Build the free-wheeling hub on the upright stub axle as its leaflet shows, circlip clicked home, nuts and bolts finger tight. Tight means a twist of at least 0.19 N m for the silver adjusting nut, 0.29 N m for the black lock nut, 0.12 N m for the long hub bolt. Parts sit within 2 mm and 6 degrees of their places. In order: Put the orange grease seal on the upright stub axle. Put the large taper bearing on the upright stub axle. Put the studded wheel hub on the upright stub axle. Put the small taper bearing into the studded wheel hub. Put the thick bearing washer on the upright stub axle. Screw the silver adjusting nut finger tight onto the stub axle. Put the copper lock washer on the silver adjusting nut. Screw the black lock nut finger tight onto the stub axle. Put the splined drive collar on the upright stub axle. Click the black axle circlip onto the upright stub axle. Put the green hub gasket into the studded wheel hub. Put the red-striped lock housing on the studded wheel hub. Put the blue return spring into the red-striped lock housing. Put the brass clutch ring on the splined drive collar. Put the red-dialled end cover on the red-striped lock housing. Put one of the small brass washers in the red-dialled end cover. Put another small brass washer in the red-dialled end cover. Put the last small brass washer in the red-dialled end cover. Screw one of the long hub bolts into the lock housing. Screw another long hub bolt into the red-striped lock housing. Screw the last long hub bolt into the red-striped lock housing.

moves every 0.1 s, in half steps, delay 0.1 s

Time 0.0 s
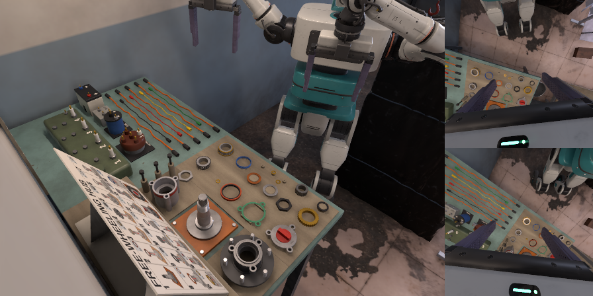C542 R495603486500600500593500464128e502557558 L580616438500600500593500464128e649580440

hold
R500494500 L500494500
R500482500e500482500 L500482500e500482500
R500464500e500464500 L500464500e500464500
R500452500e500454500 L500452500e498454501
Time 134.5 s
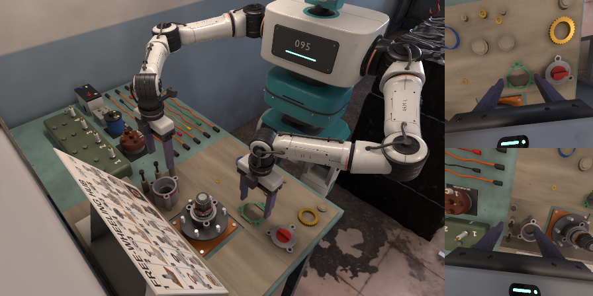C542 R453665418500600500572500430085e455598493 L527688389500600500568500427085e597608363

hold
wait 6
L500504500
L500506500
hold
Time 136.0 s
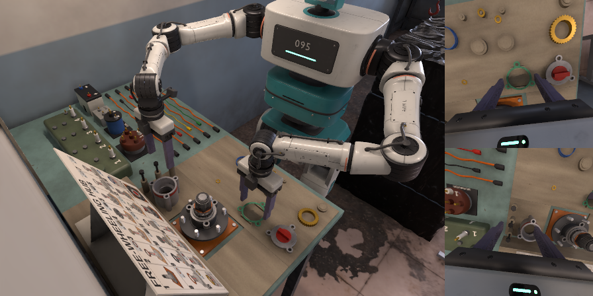C542 R453665418500600500572500430085e455598493 L527691388500600500568500427085e597609364

L500518500
L500510500
hold
hold
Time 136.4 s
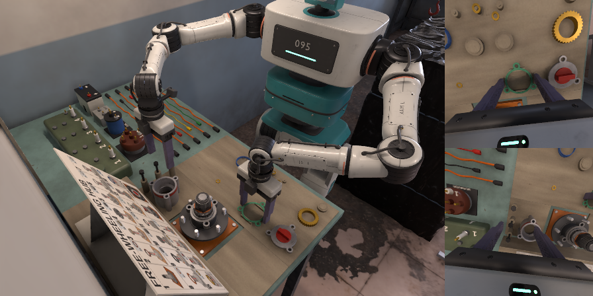C542 R453665418500600500572500430085e455598493 L527695388500600500568500427085e597611364

L500498500500500500483
hold
L500500500
hold
hold
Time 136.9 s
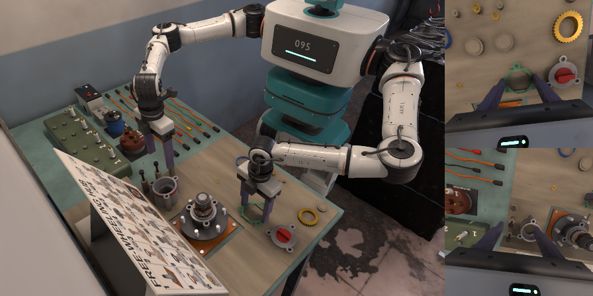C542 R453665418500600500572500430085e455598493 L527695389500600500568500427077e597611364

hold
L500490500
L500476500
L497456499
L494440500
L486420496
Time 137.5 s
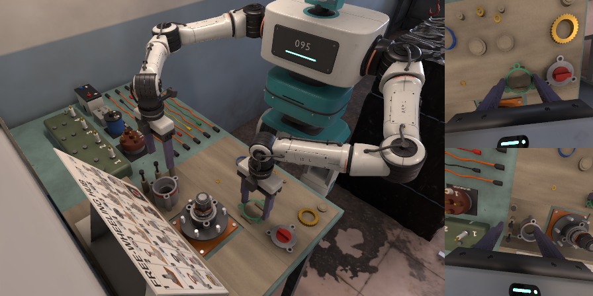C542 R453665418500600500572500430085e455598493 L527688388500600500568500427077e597607363

L474406492e480450498
L460404488e468446505
L447410486
L433420483
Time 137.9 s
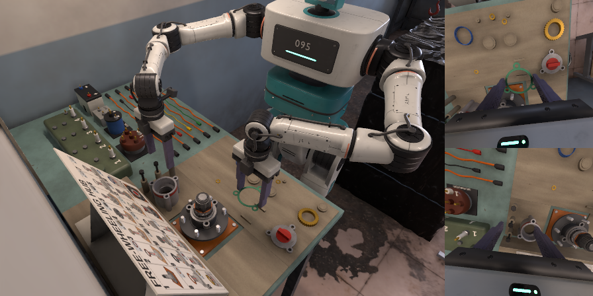C542 R453665418500600500572500430085e455597493 L520668386500600500568500427077e590597364

L423432478
L413448475
L407462475
L409488476
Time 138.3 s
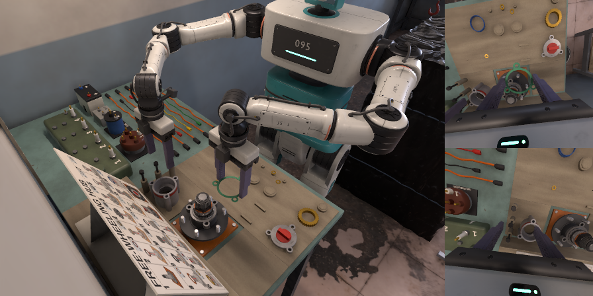C542 R453665418500600500572500430085e455597493 L503654382501600501568500427077e574591373

L418512477
L448536484
L476552491497498503500
L492562494
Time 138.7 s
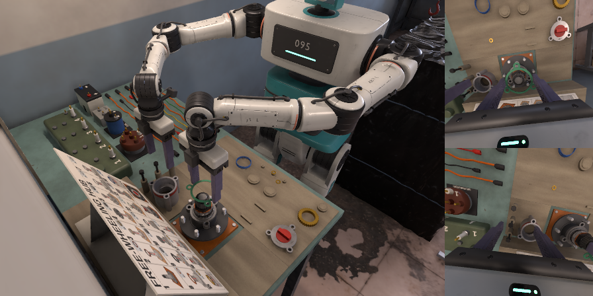C542 R452665418500600500572500430085e455597493 L489658378501600501568500427077e563593383

L499562496e501524502
L500548500
L500532500
L500520500
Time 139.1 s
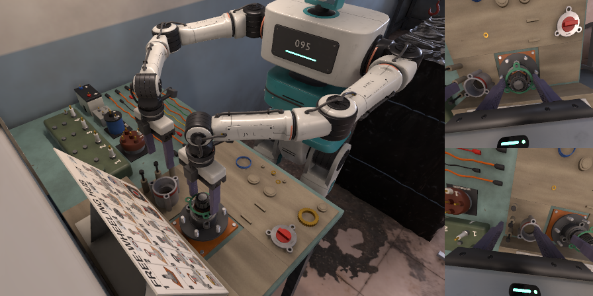C542 R453665418500600500572500430085e455597493 L488669378500600500569500428077e563598383

L500512500
hold
hold
hold
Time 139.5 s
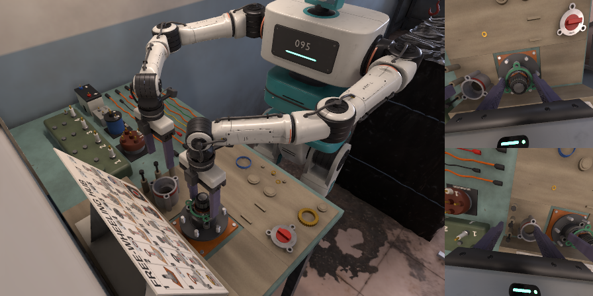C542 R453665418500600500572500430085e455597493 L488671378500600500569500428077e563598383

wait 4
L500510500
L500520500500502500500
L500522500
L498518501
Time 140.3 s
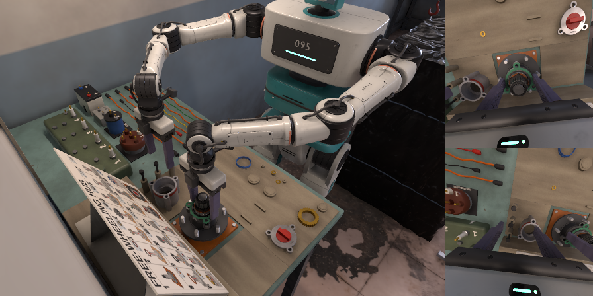C542 R453665418500600500572500430085e455597493 L488675377500600500568500427077e563600384

L498516501
L500512500
hold
L500506500
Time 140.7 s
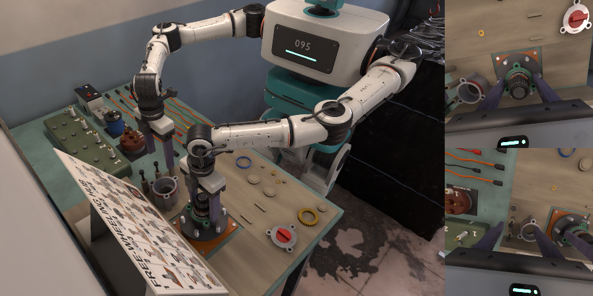C542 R453665418500600500572500430085e455597493 L488677378500600500568500427077e563601384

hold
hold
R500496500 L500500500
hold
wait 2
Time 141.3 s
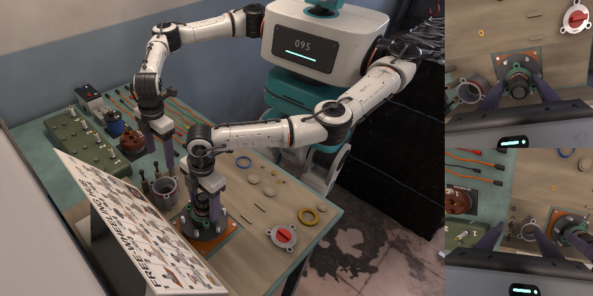C542 R453665418500600500572500430085e455597493 L488677378500600500568500427077e563601384

L500500500500500500514
L500500500500500500509
hold
hold
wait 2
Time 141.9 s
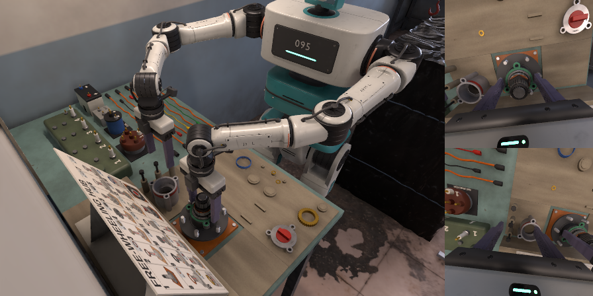C542 R453665418500600500572500430085e455597493 L488677378500600500568500427086e563601384

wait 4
L500496500
L500484500
L500466500
L500438500
R502498493 L502420499
